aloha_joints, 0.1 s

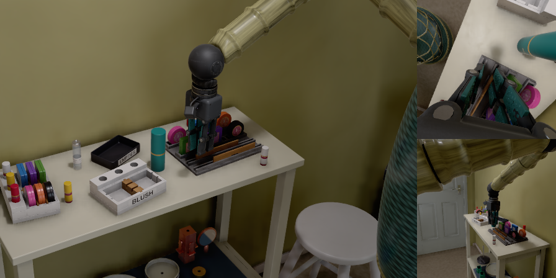R joints 113 31 56 109 103 63 -8, 691 -74 77, 0 0 -100, 98 -22 0, 22. Torso joints 607. Base. Camera -4 1143 953, 41 -75 -52, -85 -52 6
[1.970, 0.548, 0.969, 1.906, 1.797, 1.108, -0.146, 0.20, 0.607, 0.000, 0.000, 0.000]

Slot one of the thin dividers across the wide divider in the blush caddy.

[1.978, 0.580, 0.945, 1.912, 1.790, 1.107, -0.042, 0.20, 0.608, 0.000, 0.000, 0.000]
